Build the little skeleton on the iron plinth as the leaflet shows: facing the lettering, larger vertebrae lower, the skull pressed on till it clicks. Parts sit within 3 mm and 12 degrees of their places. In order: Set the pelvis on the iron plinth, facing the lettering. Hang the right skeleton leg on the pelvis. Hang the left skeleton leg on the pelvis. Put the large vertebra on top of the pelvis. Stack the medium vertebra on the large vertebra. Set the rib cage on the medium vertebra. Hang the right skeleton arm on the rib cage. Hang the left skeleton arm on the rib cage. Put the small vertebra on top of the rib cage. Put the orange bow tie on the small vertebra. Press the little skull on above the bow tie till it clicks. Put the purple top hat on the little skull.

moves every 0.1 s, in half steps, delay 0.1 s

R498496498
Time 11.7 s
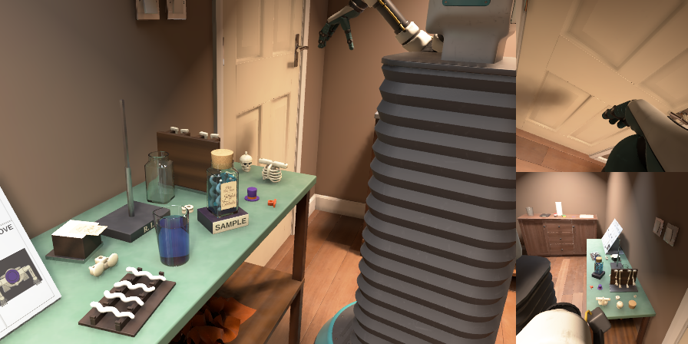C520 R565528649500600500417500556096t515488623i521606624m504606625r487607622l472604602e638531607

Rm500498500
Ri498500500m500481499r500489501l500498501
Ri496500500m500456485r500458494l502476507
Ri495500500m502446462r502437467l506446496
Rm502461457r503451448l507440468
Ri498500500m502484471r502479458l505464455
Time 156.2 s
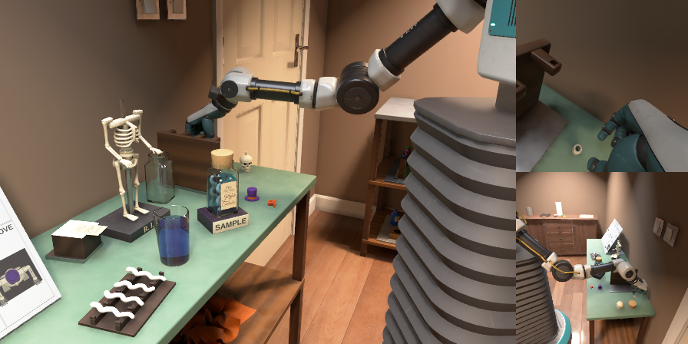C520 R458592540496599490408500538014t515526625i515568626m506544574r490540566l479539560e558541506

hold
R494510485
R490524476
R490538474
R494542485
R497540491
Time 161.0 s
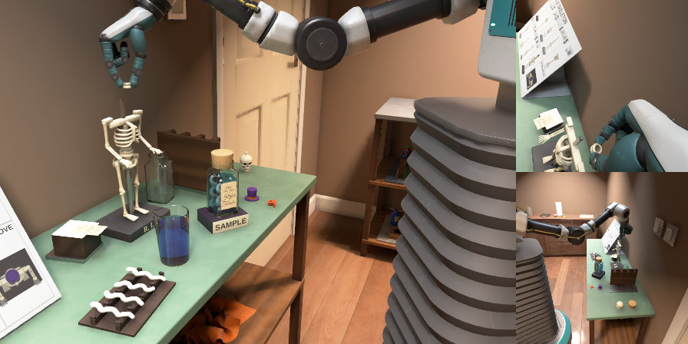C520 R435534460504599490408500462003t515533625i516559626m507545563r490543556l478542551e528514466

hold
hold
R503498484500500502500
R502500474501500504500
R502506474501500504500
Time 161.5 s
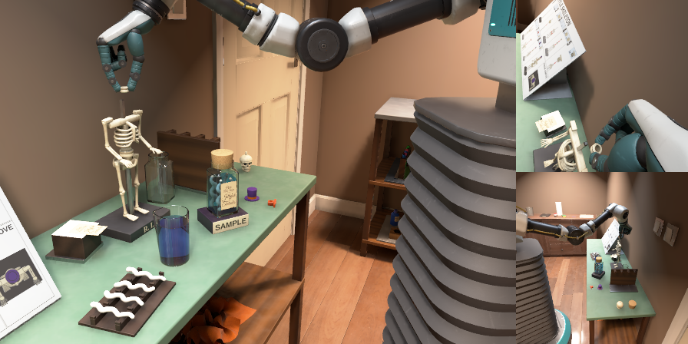C520 R435535458503599490408499461003t515533625i516559626m507545563r490543556l478542551e528515466

R503510484
R503510492
R501506496
R500504500
R500504500
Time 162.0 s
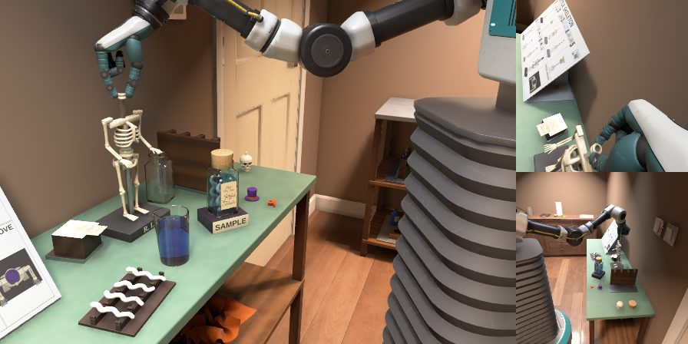C520 R434538455502600491408498461003t515533625i516559626m507545563r490543556l478542551e529517464

R500502498
R503502496
R503500496
hold
hold
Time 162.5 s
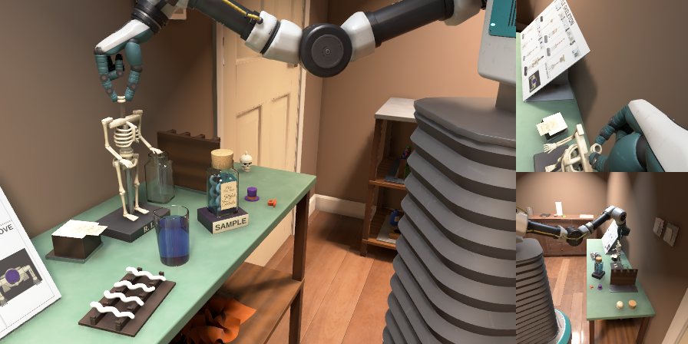C520 R434539455502600491408498461004t515533625i516558626m507545563r490543556l478542551e530517464

hold
R502504498
R502512498500500502500
R502524498
R502530498
R502530498
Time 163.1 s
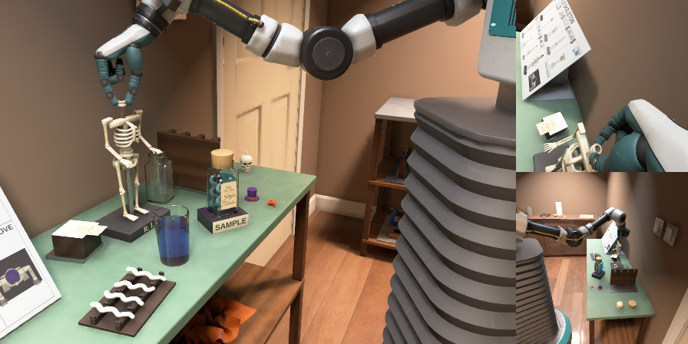C520 R434542455501600490408497461004t515533625i516558626m507545563r490543556l478542551e531519464

R502522498
hold
R502502498
hold
hold
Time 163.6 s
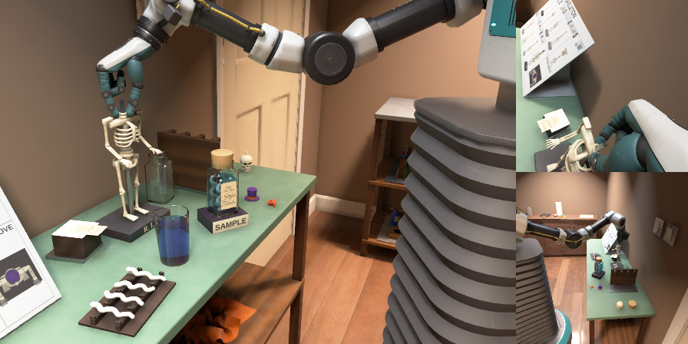C520 R434546455501600490408497461004t515533625i516558626m507545563r490543556l478542551e531520464

Rt501505499i500495499
Rt499500500i500499500
Rt500498500i500502500
Rt500496500i500504500
Rt500491499i499510499m500500502r500499502l500499501
Ri499508499m500499506r500500504l500499503
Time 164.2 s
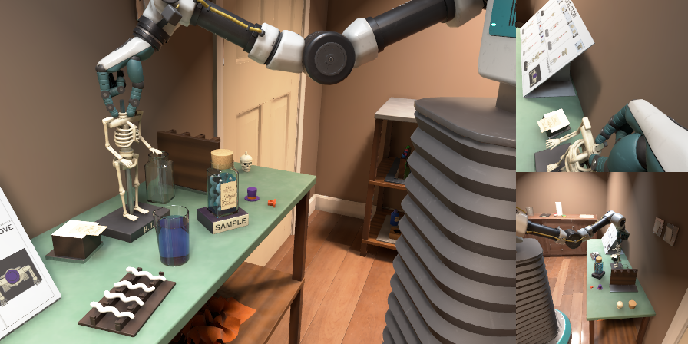C520 R434546455501600490408497461007t515531625i516561626m507545563r490543556l478542551e531520464

Rt500492500m500499504r500499504l500499503
Rt501500500i500501500m500498505r500497504l501499505
R502492500m500499504r500497504l500500503
R501486506t500503500m500499504r500499505l500500503
R498478512
